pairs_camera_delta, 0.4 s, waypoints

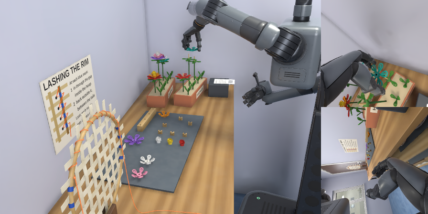R 466 -67 1435, -11 -3 -99, -80 59 7, 50, tips 17 13 124, 27 79 125, 6 80 125, -16 80 121. L 183 -337 1637, 6 92 40, 68 25 -69, 74, tips 17 0 124, 28 -92 125, 6 -91 125, -13 -42 58. Base. Camera 1491, -5 -91 -41

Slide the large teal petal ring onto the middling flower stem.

R: position x=-1 y=+0 z=-1 rotation rx=+0.1 ry=+0.0 rz=+0.0 grip=+1 thumb thumb_x=+0 thumb_y=-1 thumb_z=+0 index index_x=+0 index_y=+0 index_z=+0 middle middle_x=+0 middle_y=+0 middle_z=+0 ring ring_x=+0 ring_y=+0 ring_z=+0 | L: position x=+12 y=+14 z=+10 rotation rx=+1.3 ry=+5.6 rz=+3.5 grip=-15 thumb thumb_x=+0 thumb_y=-6 thumb_z=+1 index index_x=+0 index_y=+2 index_z=+1 middle middle_x=+0 middle_y=+2 middle_z=+0 ring ring_x=+0 ring_y=+0 ring_z=+0 | base forward=+0 left=+0 turn_left=+0.0
